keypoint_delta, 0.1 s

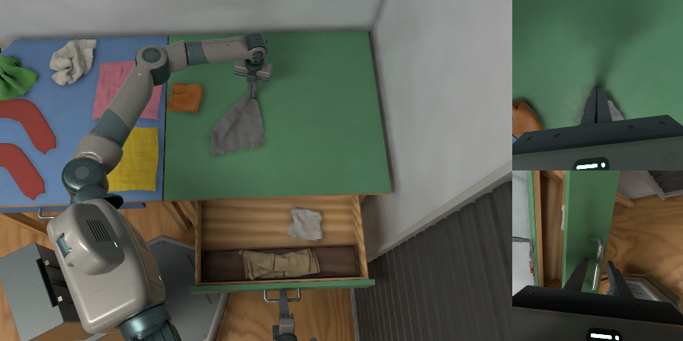R 105 1630 105, -3 62 79, 2 79 -62, 45. L -5 1508 857, -4 99 -11, 98 2 -22, 2. Base. Camera 2357, 1 94 34, 100 -1 0

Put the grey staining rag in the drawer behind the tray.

R500491485 L486500506520497491528500487
